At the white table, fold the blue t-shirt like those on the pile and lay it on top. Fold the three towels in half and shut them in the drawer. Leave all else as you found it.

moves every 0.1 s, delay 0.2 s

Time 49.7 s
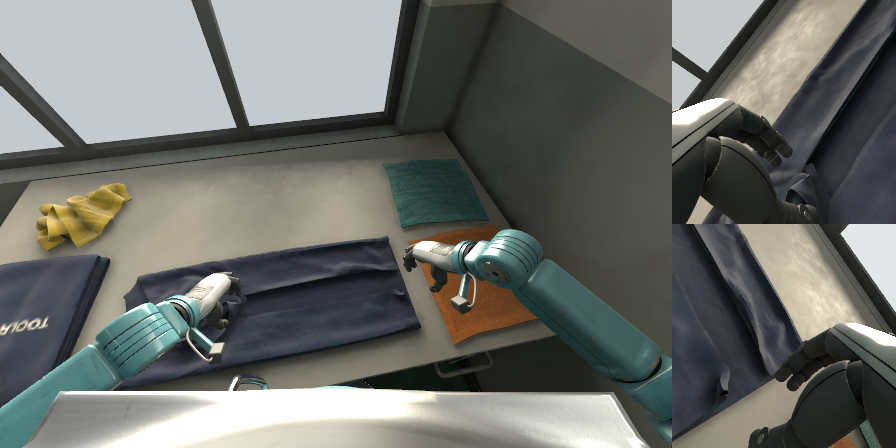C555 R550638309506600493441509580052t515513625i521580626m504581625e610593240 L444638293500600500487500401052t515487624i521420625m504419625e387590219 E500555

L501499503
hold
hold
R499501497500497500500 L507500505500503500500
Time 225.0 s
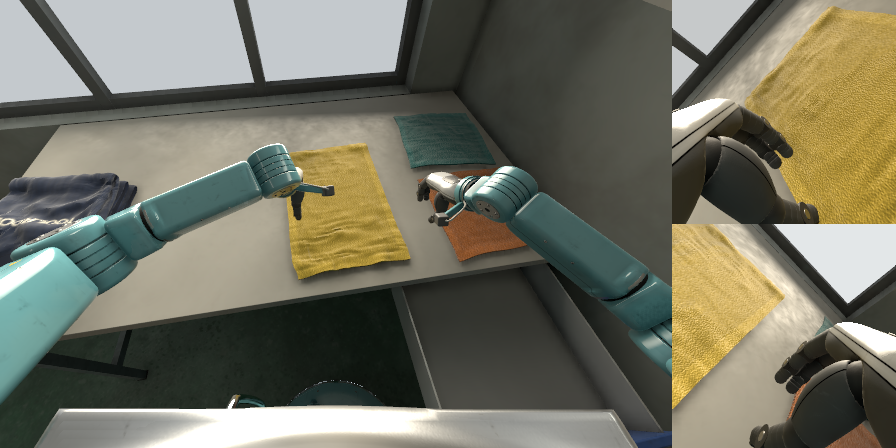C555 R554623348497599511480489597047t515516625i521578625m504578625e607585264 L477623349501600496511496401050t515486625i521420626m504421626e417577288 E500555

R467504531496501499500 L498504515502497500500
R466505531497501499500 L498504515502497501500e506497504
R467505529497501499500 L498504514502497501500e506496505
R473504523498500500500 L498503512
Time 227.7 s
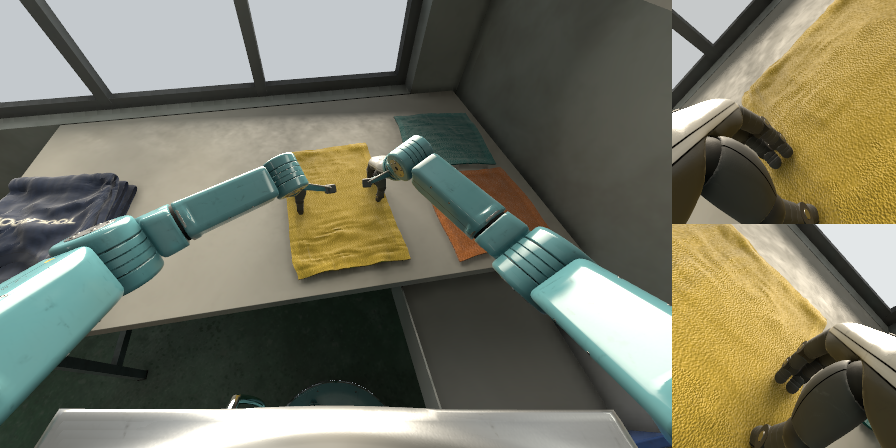C555 R528634372500600500481500598047t515516625i521578625m504578625e572583287 L476635362500600500519500402050t515486625i521420626m504421626e424579290 E500555

L500503500
L500504500i500501500m501499500
Rt500500499i501500500
R500504500
Rt499500499i501501500m500501500 Lt500499500
Rt499501500m500501501 Lt500499499m500499500
hold
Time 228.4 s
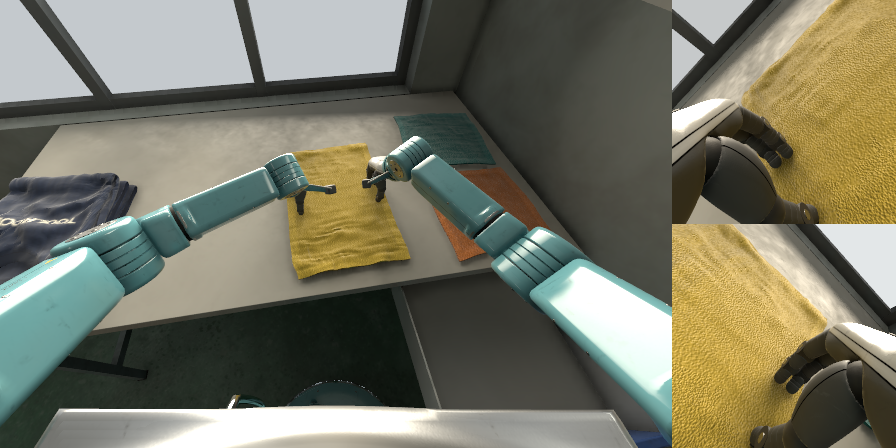C555 R528635373500600500481500598047t515515624i521577625m504577625e572583287 L476635362500600500519500402050t515486624i521421626m505421625e425579290 E500555

Lt501499499
Li500500499
Rt500505500i500496500m500495500 Lt500495501i500505500m500504501
hold
Ri500495500 Lm500505500
R500504499t500504500i500495500m500495500 Lt500495500i500505500m500505500
Rm500495500 Lt500495500i500505500m500505500
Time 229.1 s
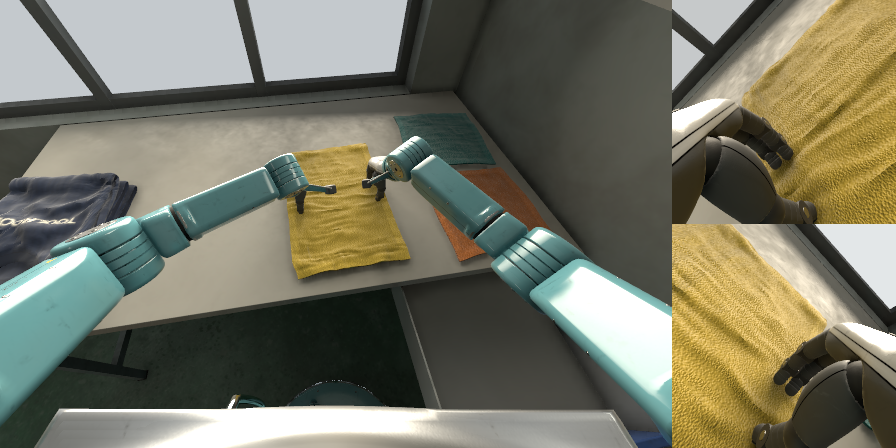C555 R528635373500600500481500598041t515519624i521574625m504574625e572583287 L476635362500600501519501402044t515483625i521424626m504424626e425579290 E500555

Rt500504500i500496500 Lt500495500i500506500m500505500
Rt500504500i500496500m500496500 Lt500495500i500505500m500505500
R501505500i500496500m500496500 Lt500495500i500506500m500505500
Rt500504500i500496500m500496500 Lt500494500i500506500m500505500
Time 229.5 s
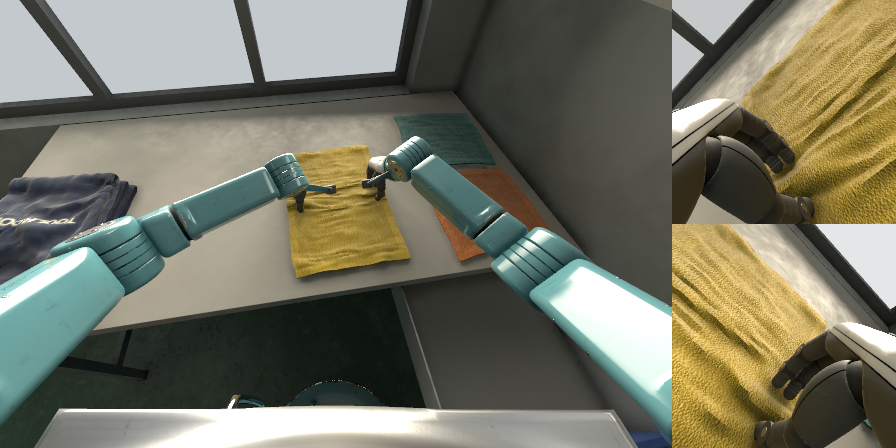C555 R528635373500600500481500598033t515521624i521570625m504569625e572583287 L476635362500600500519500402035t515479625i521429626m504429625e425579290 E500555

Rt500504500i500496500m500496500 Lt501494500i500506500m500505500
R500504499t500505500i500496500m500496500 Lt501494500i500506500m500505500
Rt500505500i500495500m500496501 Lt501494499i500506499m500505500
Rt501505500i500495500m500496501 L499504500t500494499i500506499m500505500
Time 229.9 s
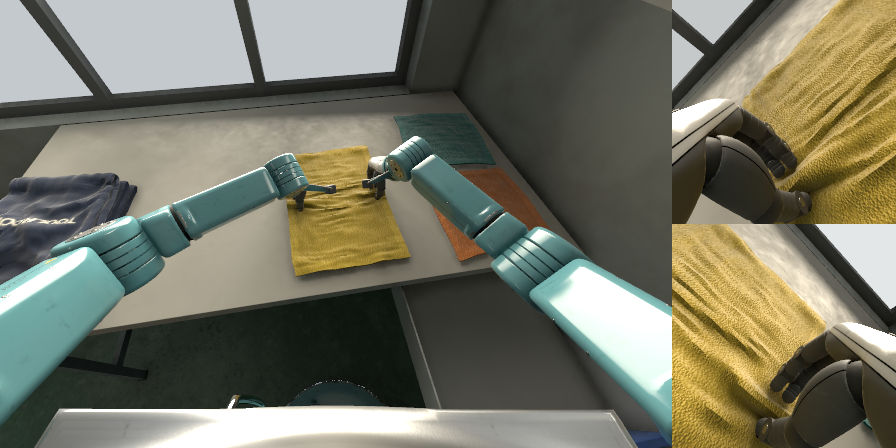C555 R528635373500600500480500598026t515524624i521565625m504564625e572583287 L476635362500600500519500402024t515474625i521435626m505435625e425579290 E500555

Rt501505500i500495500m500496500 Lt500494499i500506499m500505500
Rt501505500i500495500m500495500 Lt500496500i500504500m500504500
Rt500505500i500495500m500495500 Lt500496500i500504500m500504500
Rt500505500i500495500m500496500 Lt500496500i500504500m500504500
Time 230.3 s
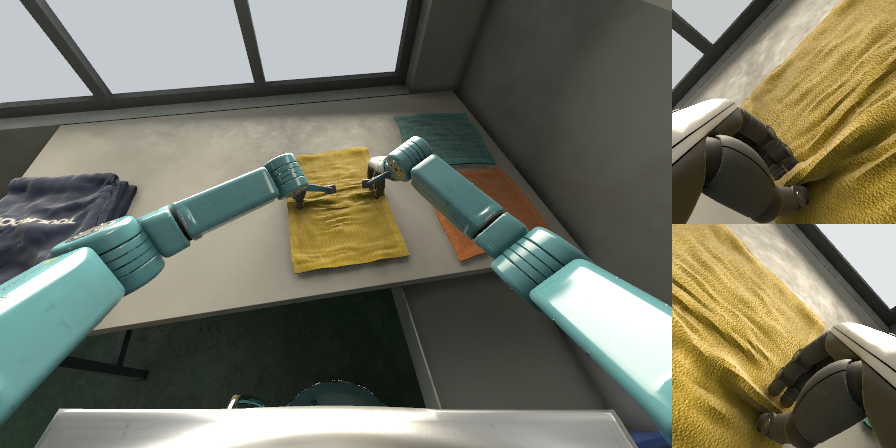C555 R528635373500600500481500598016t515529624i521560625m504559625e572583287 L476635362500600500519500402012t515468624i521442625m505441625e425579290 E500555

Rt500506500i500494500m500495500 Lt500495500i500505500m500504500
Rt500506500i500494500m500495500 Lt500495500i500505500m500505500
Rt500507499i500493499m500495500 L499505500t500494500i500505500m500505500
Rt500502499i500492498m500494499 Lt500497500i500506499m500505500
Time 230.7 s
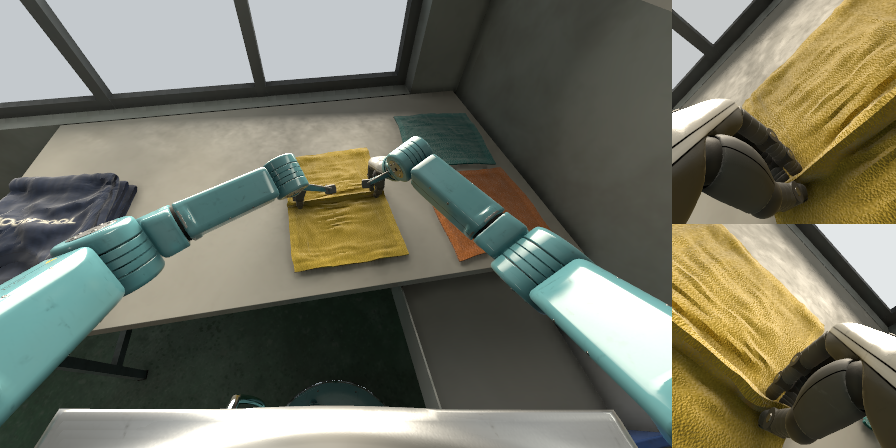C555 R528635373500600500481500598008t515532625i521555626m504554625e572583287 L476635362500600500519500402006t515466625i521445626m505445625e425579290 E500555

Rm500496499 L499505499t500498499i500507498m500506499
R501505500t501511497i499494498m500497498 L499505499t501491497i499505498m500503498
Rt501520494i498491496m500495497 L499504499t502483495i499510496m500505497
Rt502526491i498488494m501494496 Lt502475492i498514494m500506496
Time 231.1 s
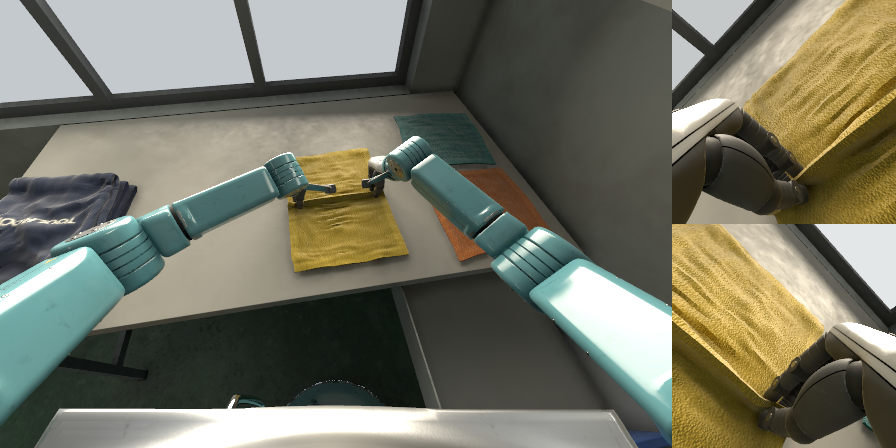C555 R528635373500600500480500598005t515531625i522550625m504551626e572583287 L476635362500600501519501402004t515467626i522448626m504448626e425579290 E500555

Lt503474491i498515494m500508496
Rt502523492
Lt503476491
hold
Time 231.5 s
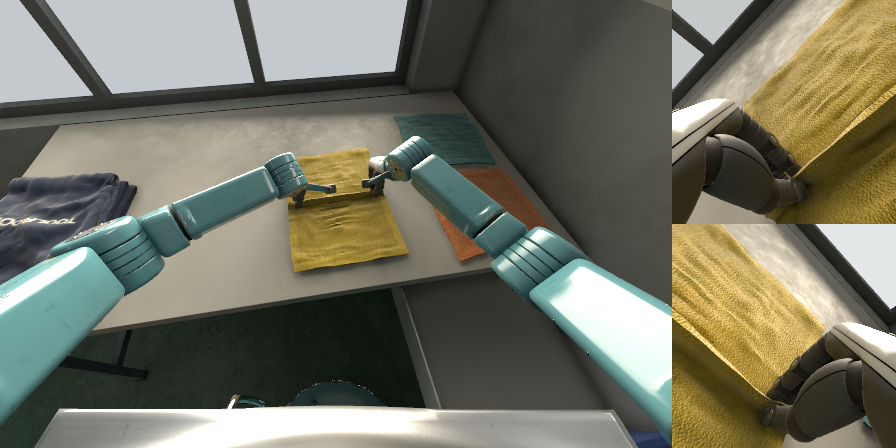C555 R528635373500600500480500598002t515534625i520550625m505552625e572583287 L476635362500600500519500402002t514464625i520448626m504448626e425579290 E500555

hold
L499505499
hold
hold
L498504500
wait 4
R501496499501501500500 L498497499501500500500
R501487499502501500500 L498488499502500501500
R501477499503500501500 L499477499503500501500
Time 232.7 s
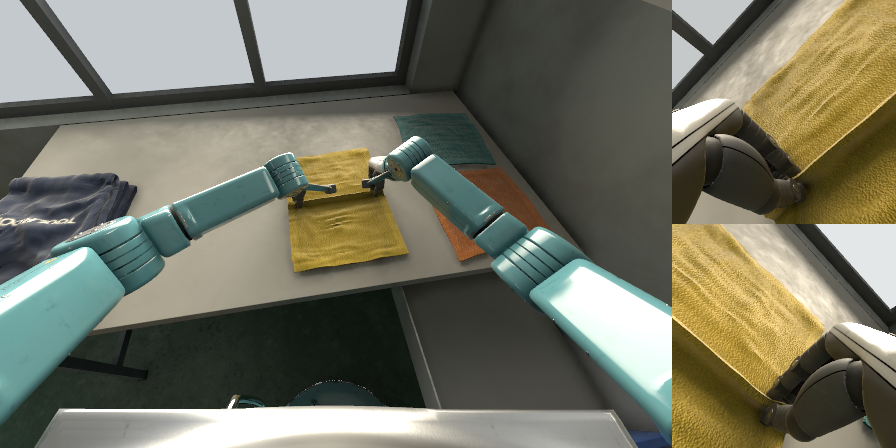C555 R528635372500600500481500598002t515535625i520551625m505553625e572583287 L476634362500600500519500402001t513464625i519448626m503448625e425579290 E500555

R501469499505500501500 L501469500504501501500
R501467499505501501500 L501467500505501501500
R501467499504501501500 L500467500504500501500i501516493
R501466499503500501500 L501467499504500501500e495487505
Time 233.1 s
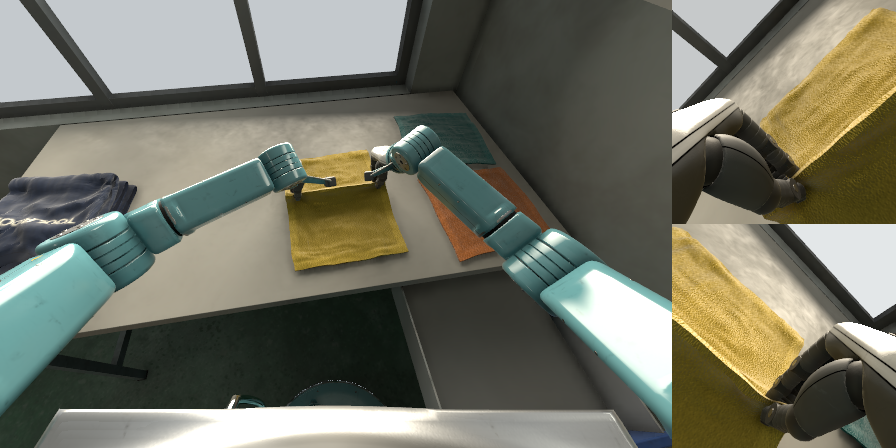C555 R528624372499600506481494598002t515535625i520551625m505552625e576583286 L476624362499600506518506402001t513464625i519448626m503448625e422577290 E500555

R502467498503500500500 L502467499504500501500e495486506
R502467498504500500500 L502467499504501501500i496515494
R502468498504501501500 L502468499503501501500i495514494
R504467498504502501500 L503467499503501501500
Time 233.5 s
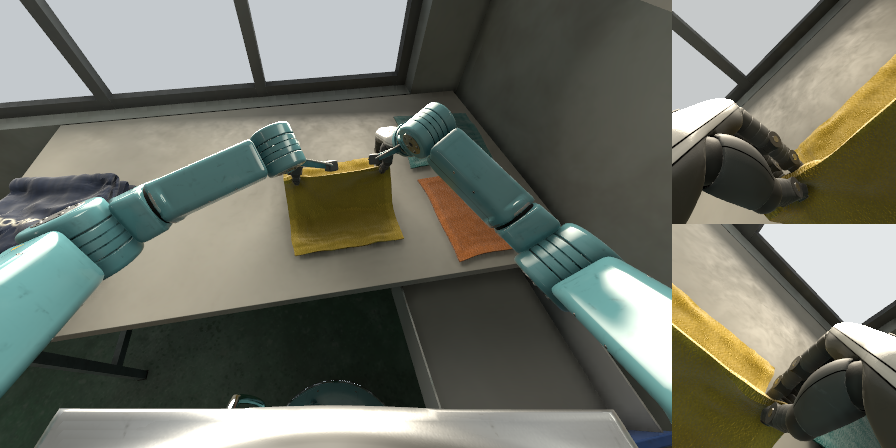C555 R529610372498599511482488598002t515535625i520551625m505552625e579581287 L476610362498599512518512402001t516464625i525449626m503448625e419572292 E500555

R505467496504502501500 L505466498504502501500t503475491i498515494
R506465495504502501500e510490503 L506465498504502500500
R508465494504502500500 L507465498504503500500
R510468492504503500500 L509468498504503501500i493512495
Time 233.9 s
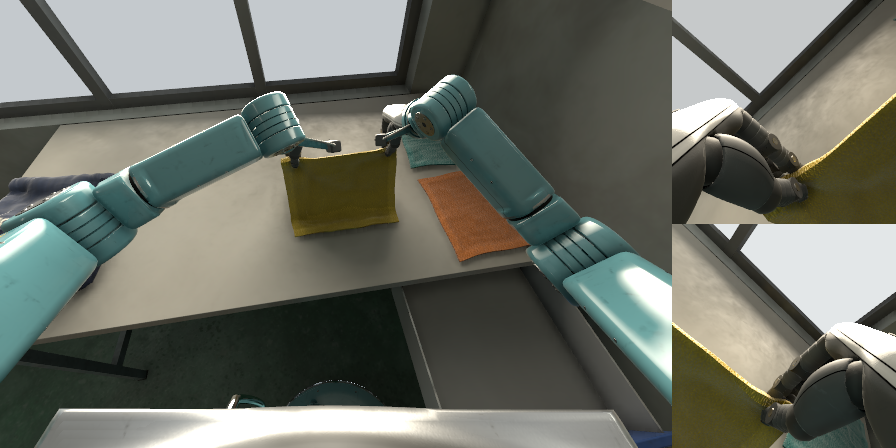C555 R530595370497598518485482597001t515535624i520551625m505552625e582578288 L477595361497598518516518403000t516465625i526450626m503449625e419568294 E500555

R511472491504503501500 L511472498504503501500m501508496e505486507
R514477490504504501500 L513477497504504501500
R516483489503505500500 L514483497503505500500t503475491i496514494
R519487486502507500500 L518487496502507500500
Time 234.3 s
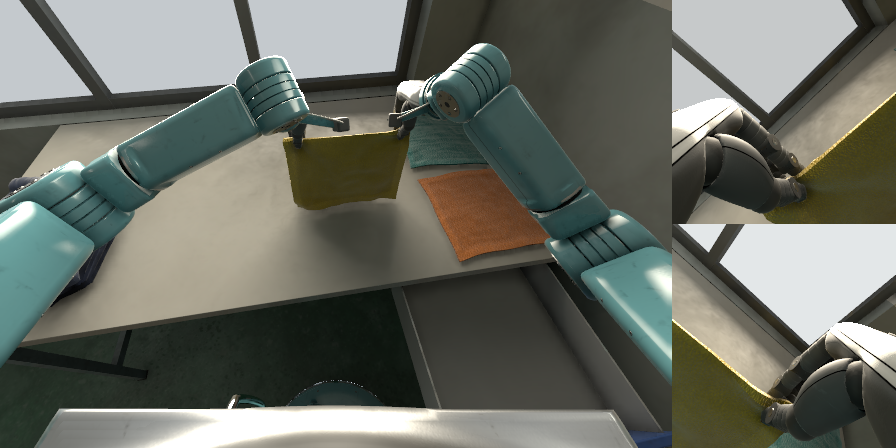C555 R535582367497597524489475596001t515536624i520551625m505552625e587575288 L482582361497597524511524404000t514464625i523450626m503449625e420562297 E500555

R522488484501508500500 L521488496502508500500
R526490481501508499500 L525489495502508500500
R528492479501508499500 L528491495502508500500i500516493
R529493478502508500500 L529494495502508500500
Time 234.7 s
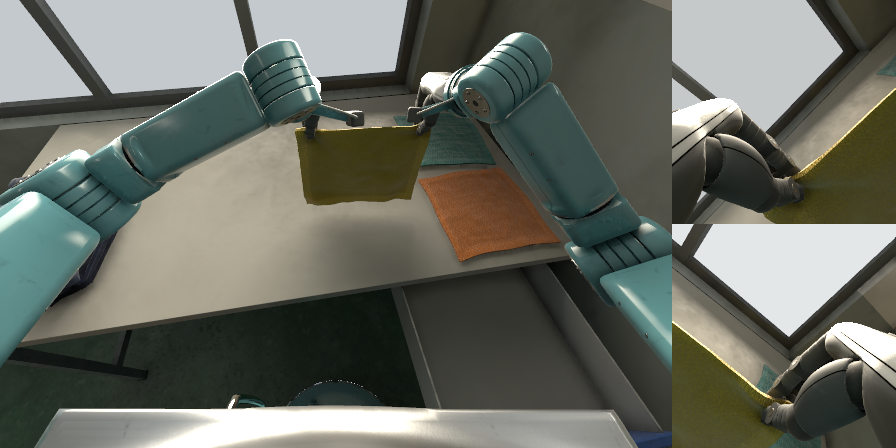C555 R543576361499596528499472596001t515536624i520551625m505552625e592575286 L490576359500596528501528404000t512463625i519449626m503449625e423560299 E500555

R529495478502508500500 L529495495501508500500e515495504
R528497479501508500500 L529497495501508500500i493512495e515495504
R527499480500508500500 L528498495501508500500e515497502
R526500480500509500500 L528500495501508500500e515499501
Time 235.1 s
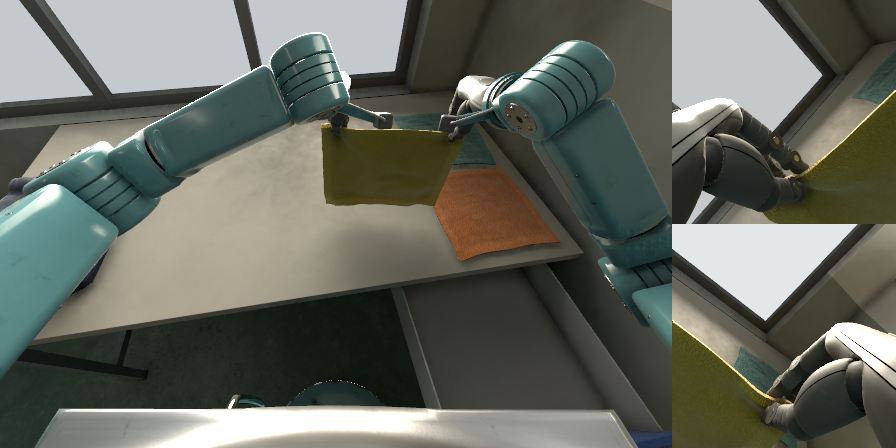C555 R556573351503595530510470595001t515536624i520551625m505552625e601575279 L503573357503596529490530405000t514464625i527452625m503448626e430558301 E500555

R525500480500509499500 L528500495500509500500i495514494e515499501
R526500480499509499500 L529500495500509500500t504475490m501509496e516499501
R526500480499509500500 L529500495500509500500e516498501
R526500480500508500500 L530500495500509500500i498516493e517497501
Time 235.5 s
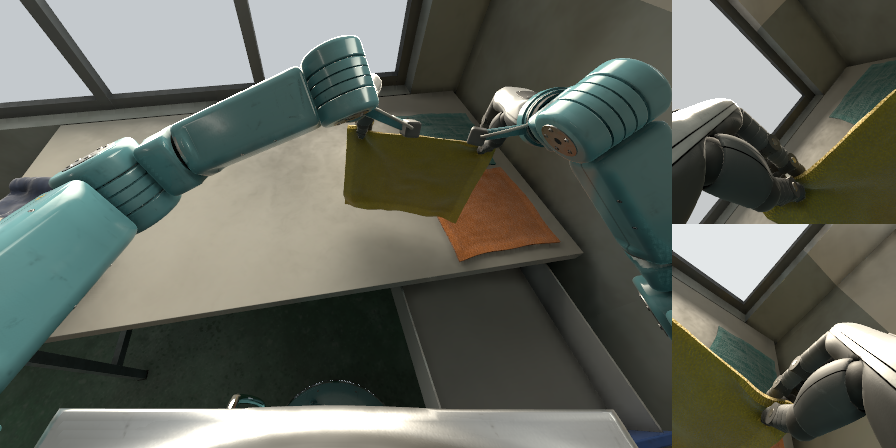C555 R567573343507595530522469592001t515536624i520551625m505552625e608576272 L515573355506595529478530407000t513463625i522450626m503449625e437557302 E500555

R526500480500508500500e518494481 L530500495500509500500e518497500
R526500479499509500500e518492480 L530500495500508499500t505475491e519497499
R525500480499509500500 L530500495500508499500e517492500
R520500484500507499500 L524500496500507500500e511486502
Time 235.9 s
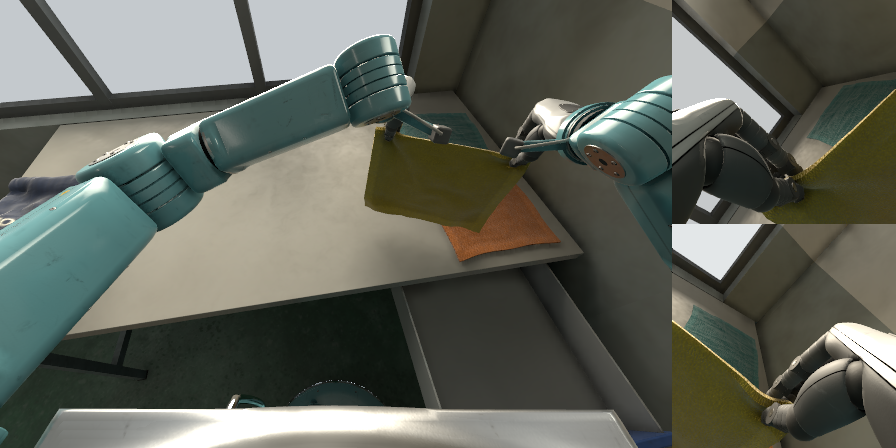C555 R578573334510595529534469589001t515536624i520551625m505552625e616574264 L528573352510595528466530411000t512463625i521450626m503449626e445556302 E500555

R514500489500505499500 L516500498500505500500e506485503
R506500494 L508500499e503490502
R502500498
hold
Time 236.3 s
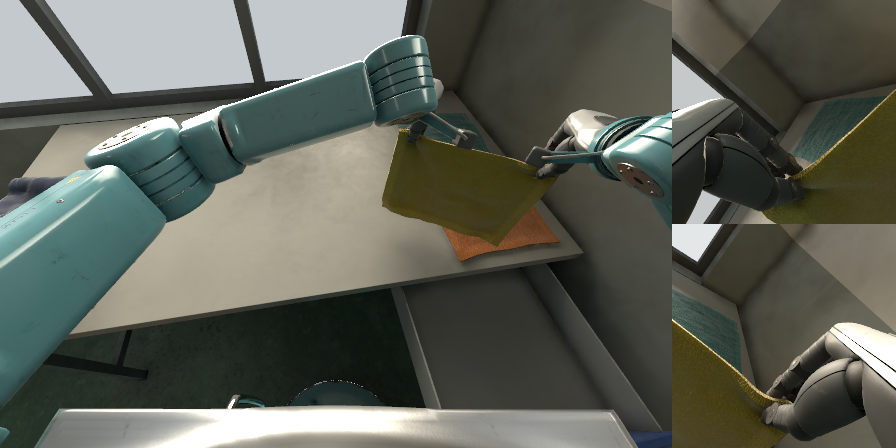C555 R586573328513595528542469585001t515536624i520551625m505553625e621572257 L538573351513595527458530414000t512463625i521449626m503449626e450551302 E500555

hold
hold
B501500498
B503502491
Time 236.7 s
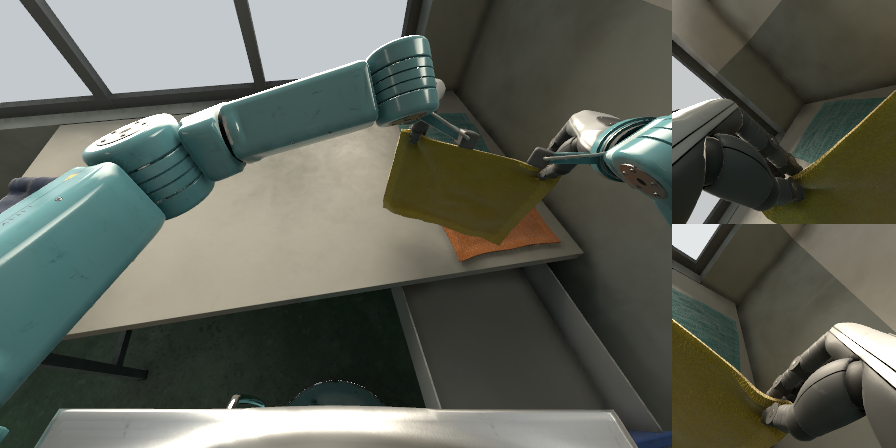C555 R586573328513595528542469585001t515536624i520551625m505553625e621572257 L538573351513595527459530414000t512463625i521449626m503449626e451550302 E500555

B505504481
B507506471
B510507462
B512508454
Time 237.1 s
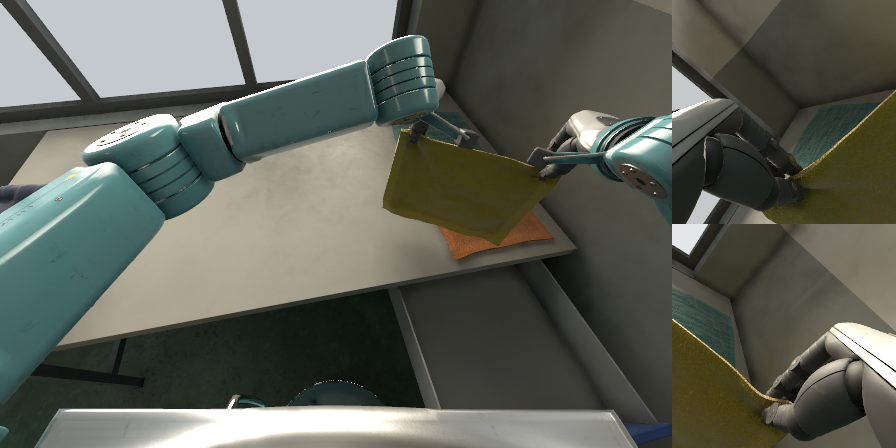C555 R586573328513595528542469585001t515536624i520551625m505553625e621572258 L538573351513595527459530414000t512463625i521449626m503449626e450550301 E500555

L500500501 B514510446
B516512439
B518513433
B519513428
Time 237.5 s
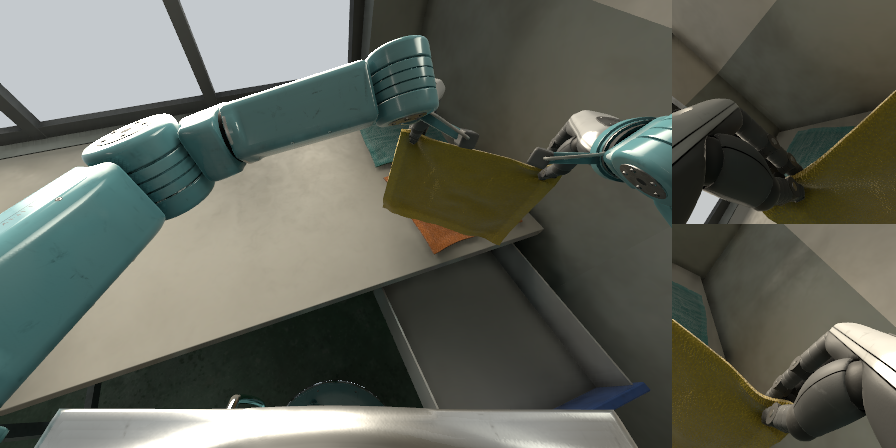C555 R586573328513595528542469585001t514536624i520551625m505553625e621572259 L538573351513595527459530414000t513463625i521449626m503449626e449550300 E500555

B520513424
B521514422
B522514421
B521514421
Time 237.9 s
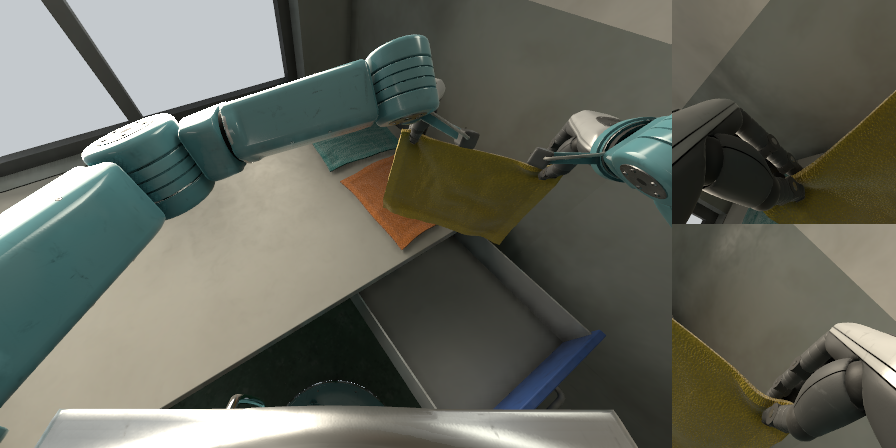C555 R586573328513595528542469585001t514536624i520551625m505553625e621572259 L538573351513595527459530414000t513463625i521449626m503449626e449550300 E500555

B520514422
B520514425
B519513429
B518512434
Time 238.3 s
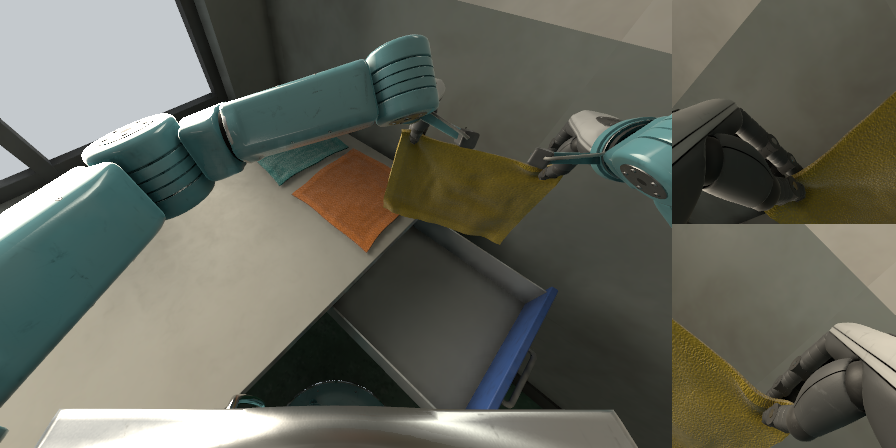C555 R586573328513595528542469585001t514536624i520551625m505553625e621572259 L538573351513595527459530414000t513463625i521449626m503449626e449550300 E500555

B516511440
B514510447
B512508454
B509507463
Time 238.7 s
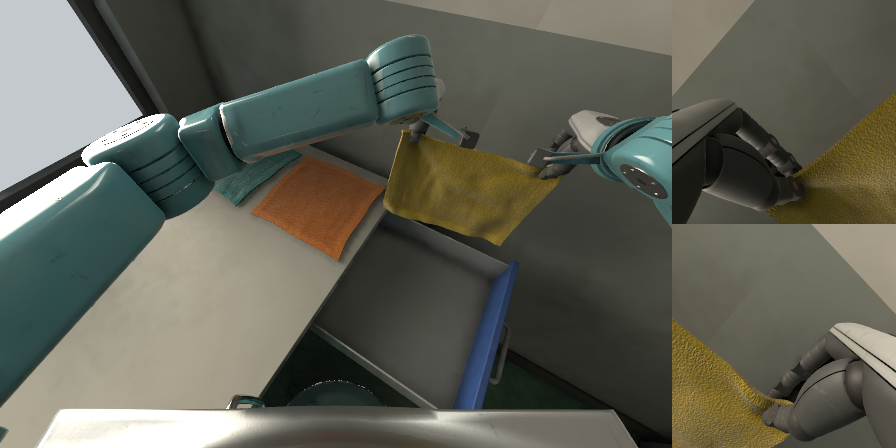C555 R586573328513595528542469586001t513536624i520551625m505553625e621572258 L538573351513595527459530414000t514463625i521448626m503449626e449550301 E500555

B507505473
B504504483
B502502492
hold
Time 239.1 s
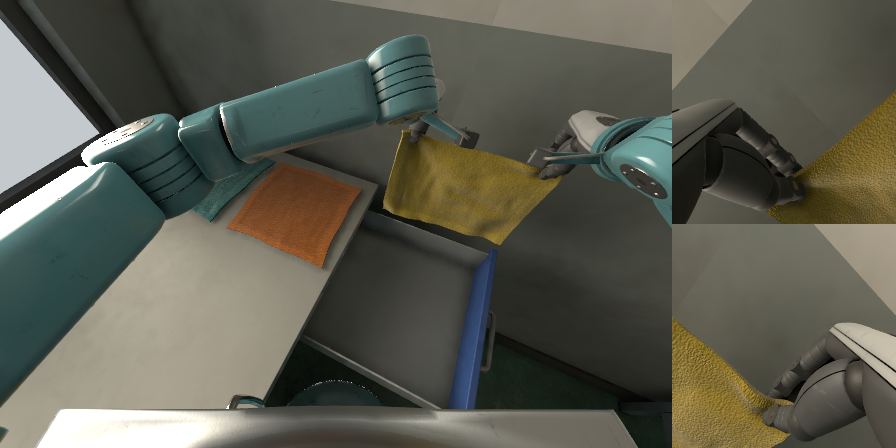C555 R586573328513595528542469585001t513536624i520551625m505553625e621572257 L538573351513595527459530414000t514463625i521448626m503449626e450550302 E500555

hold
hold
hold
hold
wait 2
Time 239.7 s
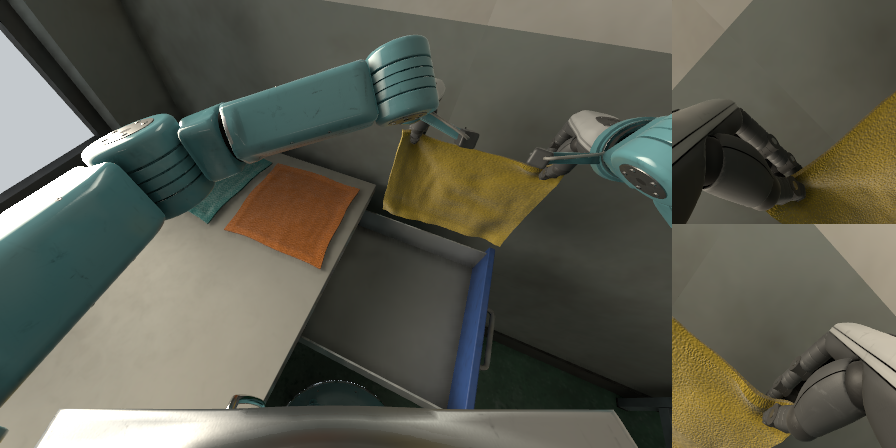C555 R586573328513595528542469585001t513536624i520551625m505553625e621572257 L538573351513595527459530414000t514463625i521448626m503449626e451550302 E500555

hold
R496505498499500500500 L496505498499500500500e495497501
R493512496 L492511495e490496502
R489518495498499501500 L489518494498499501500e487501501
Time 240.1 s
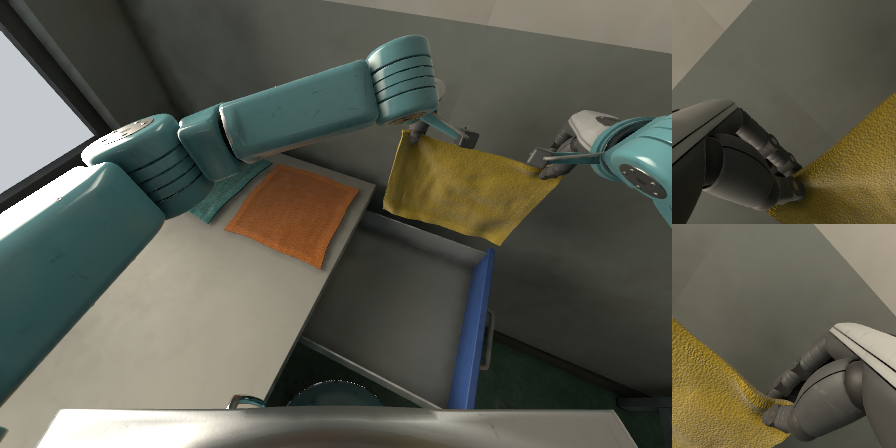C555 R586573328513595528542469585001t513536624i520551625m505553625e621572257 L538574351513595527459530414000t514463625i521448626m503449626e450550302 E500555

R488522494497499501500 L487522493497499502500
R490525495497499501500 L489524494497499502500
R492525497497499501500 L491525496498499502500
R496526499497499501500 L495526498498500501500
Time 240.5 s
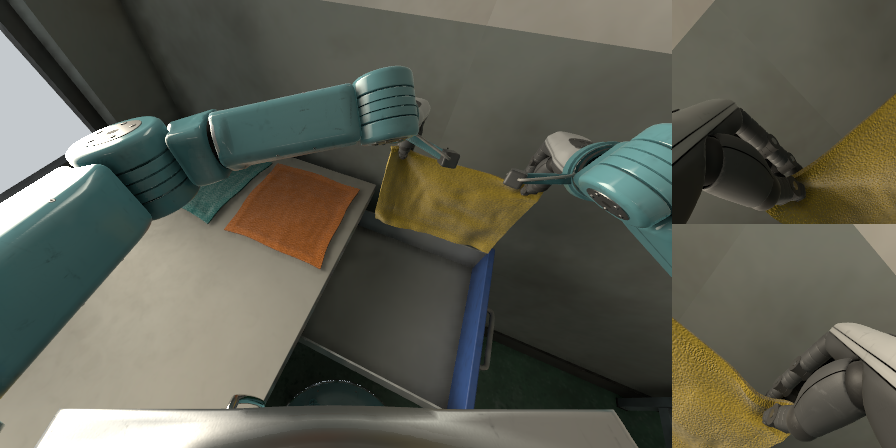C555 R581582325512596524541473587001t513536624i520551625m505553625e620575256 L533582348512596524459527413000t514463625i521448626m503449626e446551303 E500555

R499527500498499501500 L498526500498500501500
R501527500498500501500 L500528501498500501500
R501527501498500501500 L501528501498500501500e503510497
R501527502498500501500 L501527502498500501500e503509497
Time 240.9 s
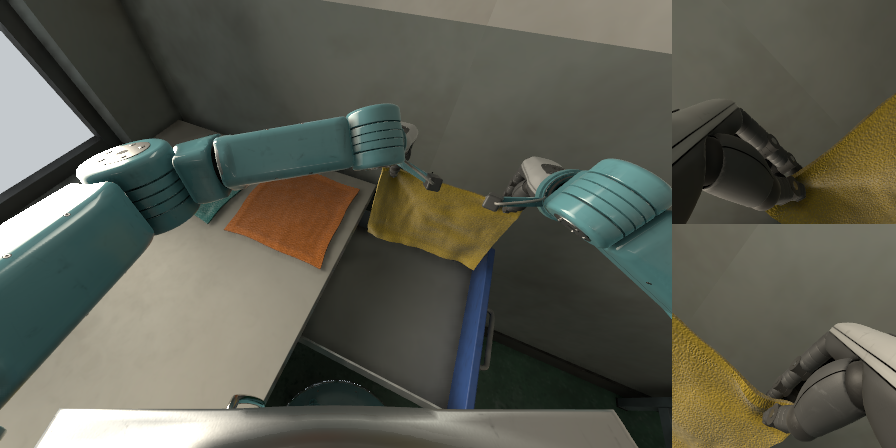C555 R580593325510597521540477588001t513536624i520551625m505553625e619579251 L531593347510597521460523412000t514463625i521448626m503449626e444557302 E500555

R502527503 L501527503498500501500e504510497
R503527506498500501500 L503527506498500501500e507510496
R504526509498500501500 L504526509498500501500e510509496
R504525509498500501500 L504525509498500501500e510508496
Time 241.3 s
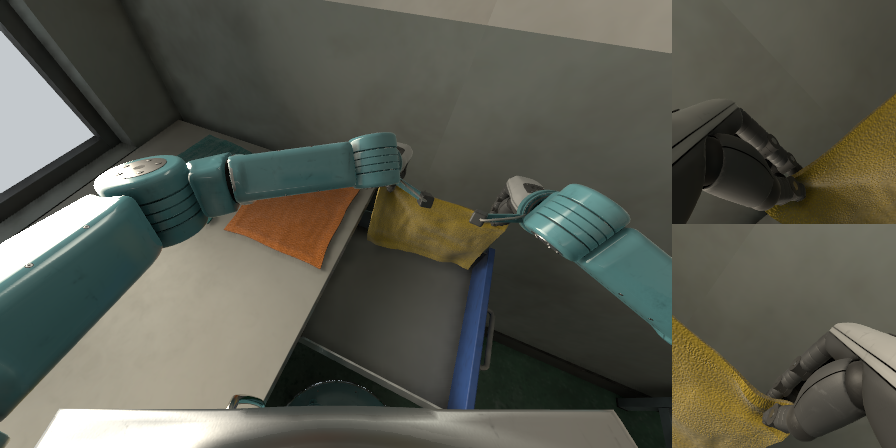C555 R580605326509598518541479589001t513536624i520551625m505553625e619581247 L532605348508598518459520411000t514463625i521448626m503449626e446561300 E500555

R503525506498500501500 L503525506498500501500e509508495
R500524498498500501500 L499524499498500501500
R496523490498500501500 L496523491498500501500
R494523485498500501500 L492523486498500501500e492517493
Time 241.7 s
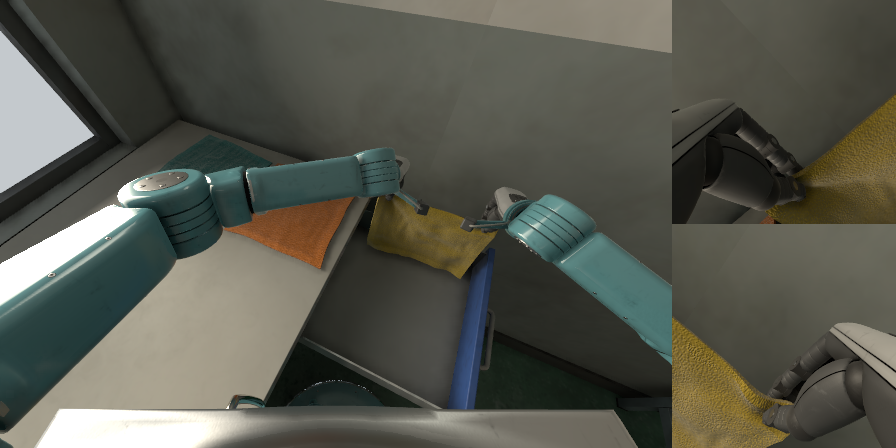C555 R582616329508599515541483590001t513536624i520551625m505553625e617584246 L533616351507599515459517410000t514463625i521448626m503449626e450565298 E500555

R493522484498500501500 L492522483498500501500
R492520484498500501500 L492520483498500501500
R492519483497500501500 L492519483497500501500
R492519482497500501500 L492519482497500501500
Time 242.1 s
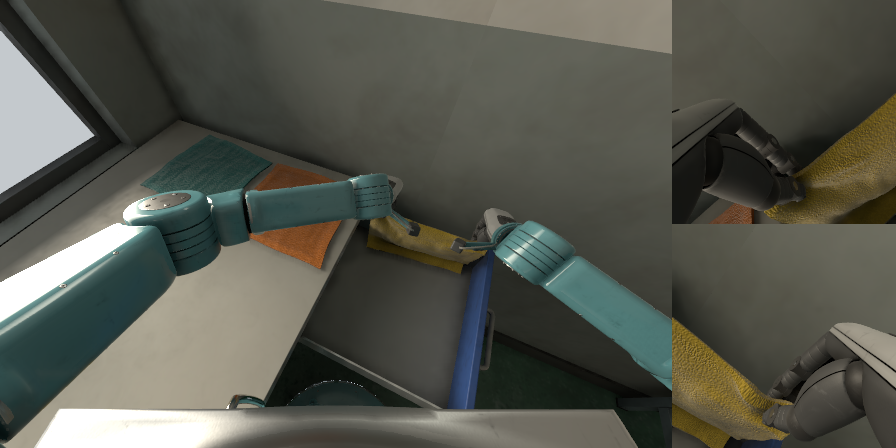C555 R579626323506599512541486590001t513536624i520551625m505553625e616586241 L530626345505599512459513410000t514463625i521448626m503449626e448572295 E500555

R492519482497500501500 L491519482498500501500
R492518481498500501500e500502490 L491519482498500501500
R491518481498500501500 L491518482497501502500
R492518481497500501500 L491518481497501502500
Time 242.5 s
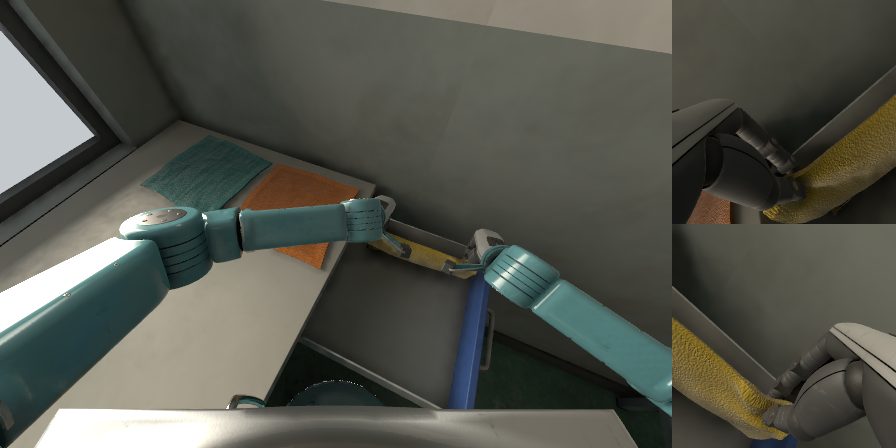C555 R575634315504600508541491591001t513536624i520551625m505552625e615589236 L527634337504600509459510409000t514463625i521448626m503450626e444577293 E500555

R492518481497500502500 L491518481497500501500
R492518481497500501500 L491518481497500501500e493507495
R491518481497500501500 L492518482497500501500
R491518481497500501500 L491518482497500502500
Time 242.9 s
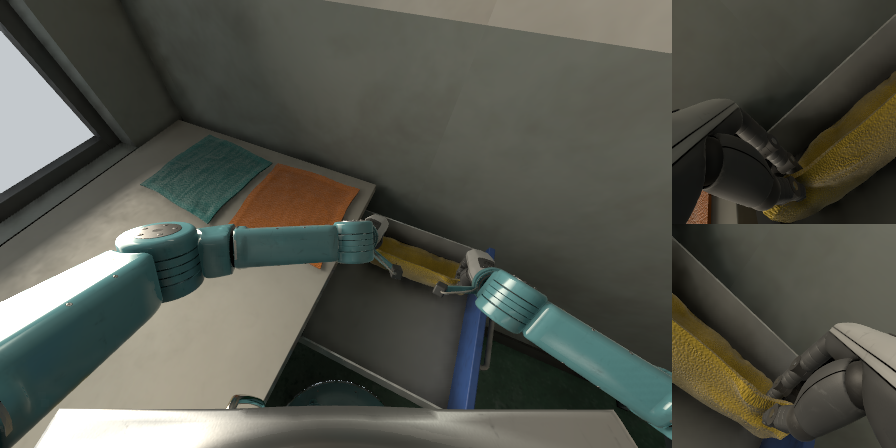C555 R572641306502600505542495591001t513536624i520551625m505552625e614590232 L523641329502600505458505409000t514463626i521448626m503450626e440581290 E500555

R492518481497500502500 L491518481497500502500
R492518481497500502500 L491517481497500501500
R492518481497500501500 L491518481497500501500
R491518482497500501500 L492519482497500502500
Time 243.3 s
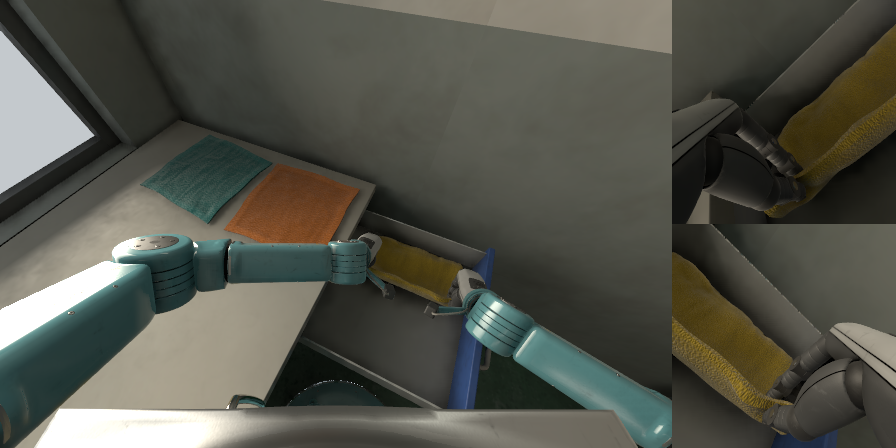C555 R568649298500600501542499591001t513535624i520551625m505552625e612592227 L519649320500600501458501409000t514463626i521449626m503450626e438585287 E500555

R492518482497500501500 L492519483497500502500
R493519483497500501500e496503493 L492519483497500501500e496506494
R493519484497500501500e496503494 L492519483497500501500
R494516487498500501500e496503495 L494516487
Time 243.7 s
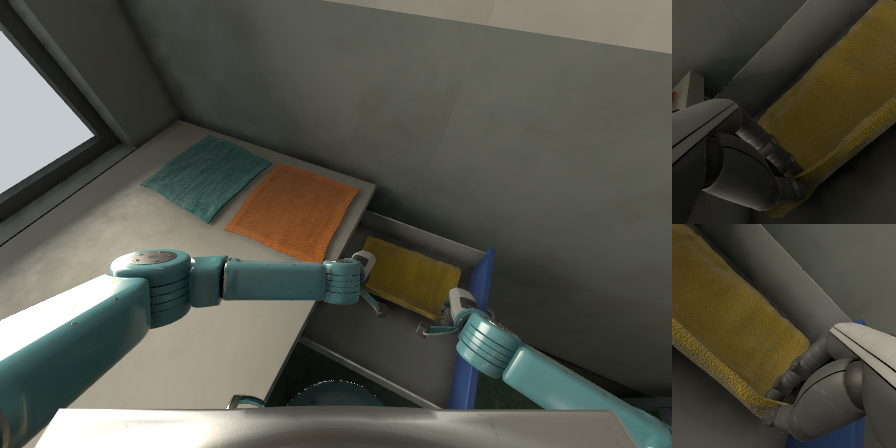C555 R564657290499600496542504591001t513535624i520551625m505552625e610594223 L515657313498600496459496409000t514463626i521449626m503450626e435589283 E500555

R496511491 L496511491499500501500
R498506495 L498505496
L499502499
R500500500499500500500
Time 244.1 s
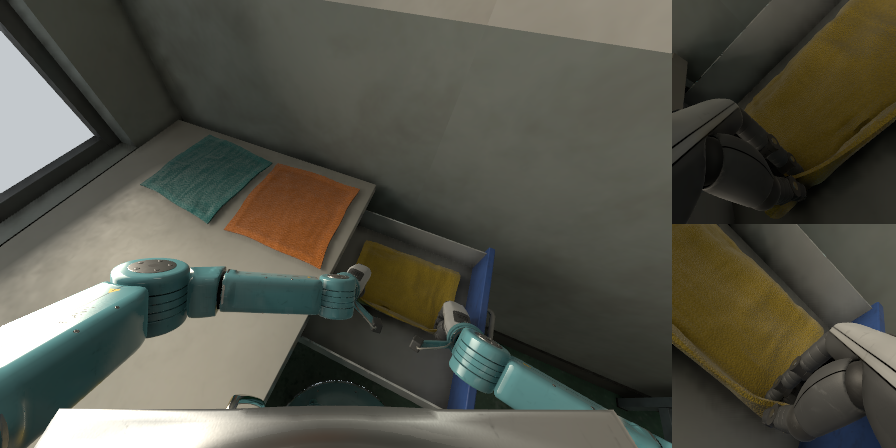C555 R562663285498600494542506591001t513535624i520551625m505552625e608595220 L513663307497600494459493409000t514463626i521449626m503450626e434591281 E500555

hold
hold
R500501500500500501500 Li498516493m502507496
Rt503512496i500496498m499501499 L499501501499501500500t503486494i499507497m501499498
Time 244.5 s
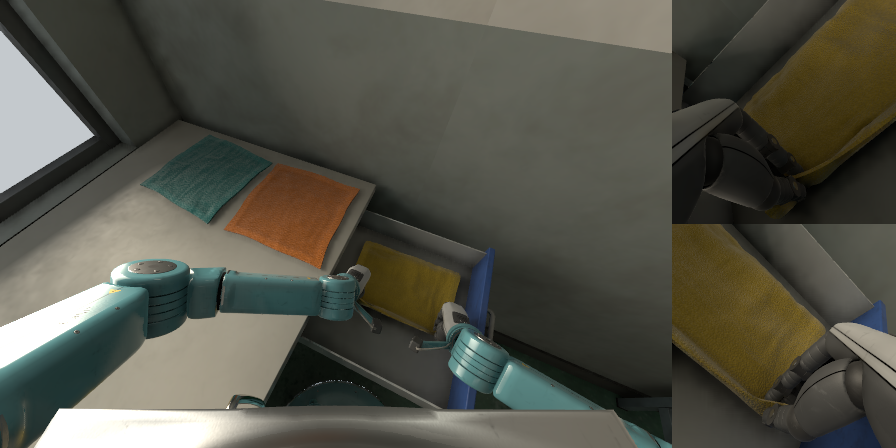C555 R562663285498600493542507591001t513535624i520551625m505552625e608595220 L513663307497600494459493409000t514463626i521449626m503450626e434591281 E500555

R501502499t502494500i501514501m499515501 L499502500t501506499i500488501m501488500
R500501498t502481500i501525500m499521500 L499502498t500521499i499478500m500477501
R499500496t501478500 L498500496t501524500i499475499m500480500
R497499495499500501500t500483500i500518499m500515499 L498499495499500501500t501519499i499481498m500486499
